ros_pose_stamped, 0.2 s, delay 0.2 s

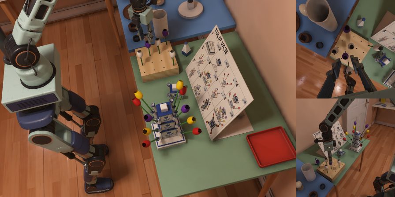R 506 192 137, 2 1 -100, 71 -70 0, 38. Base. Camera 437 -905 1212, 1 57 -82, 97 -20 -13
pose: {position: {x: 0.5060, y: 0.1924, z: 0.1368}, orientation: {x: -0.923, y: -0.385, z: -0.010, w: 0.003}}
gripper: {position: 0.0382}
base: {forward: 0.0000, left: 0.0000, turn_left: 0.000}

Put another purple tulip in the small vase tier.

pose: {position: {x: 0.5079, y: 0.1949, z: 0.0947}, orientation: {x: -0.923, y: -0.385, z: -0.010, w: 0.002}}
